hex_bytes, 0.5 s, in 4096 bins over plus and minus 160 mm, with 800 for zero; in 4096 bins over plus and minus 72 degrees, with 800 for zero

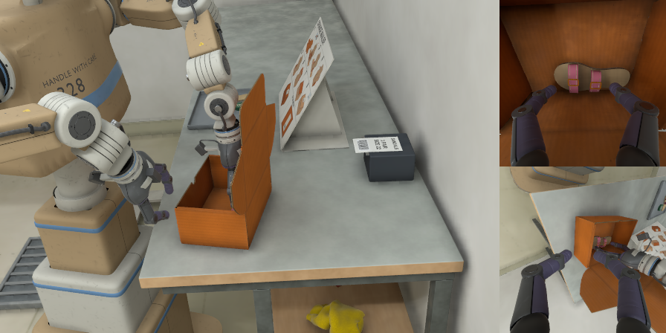R -208 552 859, 23 82 53, 15 -57 81, 34, tips 0 -25 146, 0 25 146. L -72 670 1045, 10 99 -3, 24 0 97, 84, tips 0 51 146, 0 -50 147. Base. Camera 726, -4 49 87, 100 8 0

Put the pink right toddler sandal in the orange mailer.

8007FC7FE800800800BA680080080080080080087492C3B88087F9838550800800800800800800800800800
